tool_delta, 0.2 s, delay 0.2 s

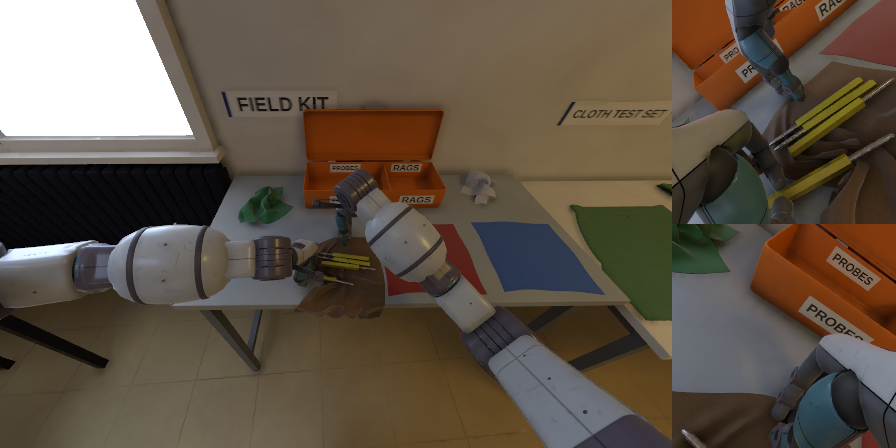R 27 605 538, 0 97 -24, 0 24 97, 5, tips 21 45 153, 30 71 155, 6 71 155. L -84 621 407, 0 100 -1, -22 -1 -98, 1, tips 25 -42 133, 27 -70 136, 8 -55 79. Base. Head 0 45. Camera 1448, 0 71 71, 100 0 0

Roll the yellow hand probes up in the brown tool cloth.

R499501502500500500501t500501500i500503500m499500500 L511500501500500500499t501495498i501505498m500500500 B500500500
